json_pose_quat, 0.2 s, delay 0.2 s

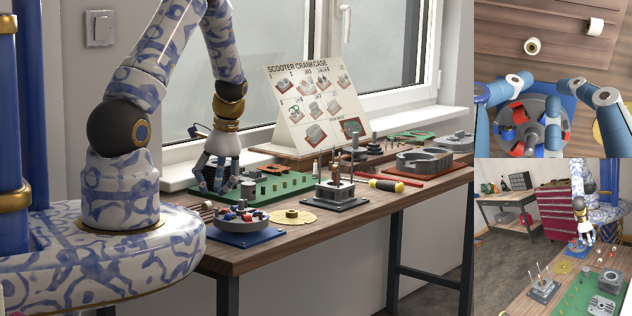R 402 331 82, -7 15 -99, 100 2 -6, 23, tips 0 -33 146, 12 6 147, -11 7 147. Base. Camera -354 -1316 567, 43 88 -22, 90 -44 1
{"arm": {"position": [0.402, 0.331, 0.082], "rotation": [0.078, -0.701, -0.709, -0.031], "gripper": 0.023, "thumb": [0.000, -0.033, 0.146], "index": [0.012, 0.006, 0.147], "middle": [-0.011, 0.007, 0.147]}, "base": [0.000, 0.000, 0.000]}

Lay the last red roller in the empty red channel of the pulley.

{"arm": {"position": [0.365, 0.401, 0.074], "rotation": [0.144, -0.619, -0.768, -0.076]}}
